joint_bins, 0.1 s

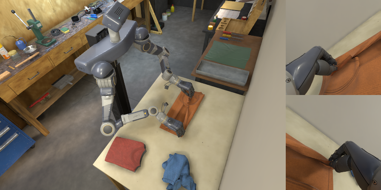R joints 59 39 -99 101 -17 -51 65, 564 -149 831, 47 0 -88, 88 0 47, 0, tips 13 38 124, 22 49 125, 4 51 126, -12 47 121, -28 49 109. L joints 68 45 -114 114 -20 -60 72, 503 154 847, 47 1 -88, -88 -1 -47, 0, tips 14 -41 125, 21 -53 126, 3 -51 125, -13 -47 122, -28 -48 109. Torso joints 542. Base. Camera 724 -708 1859, -41 53 -75, 85 51 -10

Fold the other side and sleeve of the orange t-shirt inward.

130 126 127 127 123 131 130 0 128 128 128 128 128 128 128 128 128 128 128 128 128 128 128 131 127 123 126 122 131 132 0 128 128 128 128 128 128 128 128 128 128 128 128 128 128 128 128 128 128 128
